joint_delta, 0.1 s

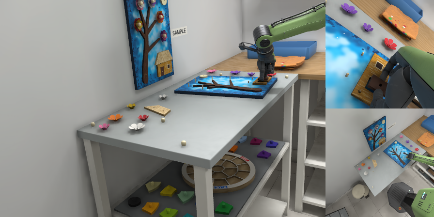R joints -23 37 99 -85 111, 260 -467 28, 1 2 -100, -17 -99 -2, 10, tips 18 29 107, 18 63 109, 7 45 63, -10 42 56. Torso joints 844. Base. Camera 202 890 379, 35 -88 -32, -94 -33 -10

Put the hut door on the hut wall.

R502499496503500490t500509496i502489495m500500500r500500500 B500500500
